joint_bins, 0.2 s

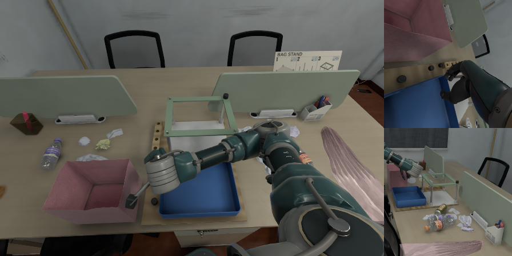R joints 55 38 -85 131 18 -96 62, 420 -48 915, 9 -28 -96, 95 32 -1, 34, tips 15 22 124, 24 71 126, 6 71 125, -10 40 66, -21 39 59. Torso joints 750. Base. Head -24 49. Camera 124 -35 1469, 60 -27 -76, -41 -91 0

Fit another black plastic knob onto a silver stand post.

114 96 116 113 106 100 148 90 128 128 128 128 128 128 128 128 128 128 128 128 128 128 128 128 128 128 128 128 128
